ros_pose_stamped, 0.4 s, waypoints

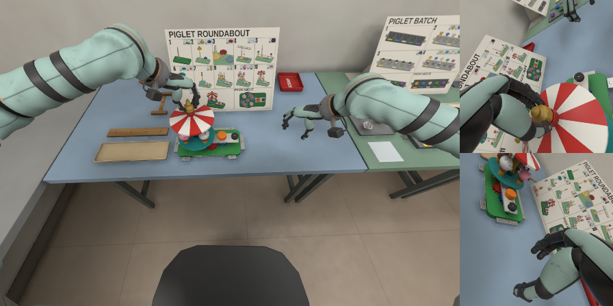R 513 -196 122, 0 0 -100, 70 71 0, 51, tips 13 8 105, 20 71 105, 5 71 106. L 543 129 189, -2 1 -100, -71 71 2, 20, tips 11 -23 104, 20 -56 105, 6 -55 105. Base. Head 1 46. Camera 170 2 518, 54 1 -84, 2 -100 0
right_pose: {position: {x: 0.5133, y: -0.1963, z: 0.1218}, orientation: {x: -0.379, y: -0.926, z: 0.001, w: 0.002}}
right_gripper: {position: 0.0505}
right_thumb: {thumb_x: 0.0129, thumb_y: 0.0079, thumb_z: 0.1046}
right_index: {index_x: 0.0203, index_y: 0.0707, index_z: 0.1053}
right_middle: {middle_x: 0.0054, middle_y: 0.0712, middle_z: 0.1057}
left_pose: {position: {x: 0.5434, y: 0.1295, z: 0.1886}, orientation: {x: 0.383, y: -0.924, z: -0.007, w: 0.006}}
left_gripper: {position: 0.0198}
left_thumb: {thumb_x: 0.0115, thumb_y: -0.0232, thumb_z: 0.1039}
left_index: {index_x: 0.0196, index_y: -0.0563, index_z: 0.1050}
left_middle: {middle_x: 0.0055, middle_y: -0.0551, middle_z: 0.1051}
base: {forward: 0.0000, left: 0.0000, turn_left: 0.000}
head: {pan: 0.017, tilt: 0.803}

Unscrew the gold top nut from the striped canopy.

right_pose: {position: {x: 0.5132, y: -0.1965, z: 0.1219}, orientation: {x: -0.379, y: -0.926, z: 0.001, w: 0.002}}
right_gripper: {position: 0.0504}
right_thumb: {thumb_x: 0.0123, thumb_y: 0.0076, thumb_z: 0.1046}
right_index: {index_x: 0.0203, index_y: 0.0703, index_z: 0.1053}
right_middle: {middle_x: 0.0053, middle_y: 0.0714, middle_z: 0.1057}
left_pose: {position: {x: 0.5436, y: 0.1280, z: 0.1897}, orientation: {x: 0.743, y: -0.670, z: -0.002, w: 0.003}}
left_gripper: {position: 0.0050}
left_thumb: {thumb_x: 0.0140, thumb_y: -0.0357, thumb_z: 0.1011}
left_index: {index_x: 0.0185, index_y: -0.0493, index_z: 0.1032}
left_middle: {middle_x: 0.0054, middle_y: -0.0470, middle_z: 0.1023}
base: {forward: 0.0000, left: 0.0000, turn_left: 0.001}
